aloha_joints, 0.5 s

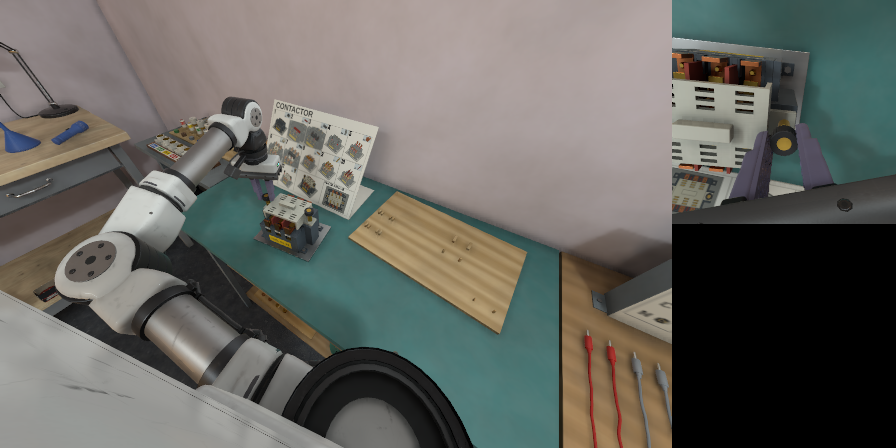R joints -87 96 79 86 85 101 166, 648 386 135, 0 0 -100, -23 97 0, 23. Torso joints 611. Base. Head 20 47. Camera 245 27 552, 64 23 -73, 34 -94 0
[-1.510, 1.676, 1.381, 1.500, 1.476, 1.771, 2.897, 0.21, 0.611, 0.000, 0.000, 0.000, 0.345, 0.820]

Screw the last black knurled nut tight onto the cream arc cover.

[-1.510, 1.680, 1.385, 1.502, 1.471, 1.767, 2.754, 0.35, 0.611, 0.000, 0.000, 0.000, 0.344, 0.820]
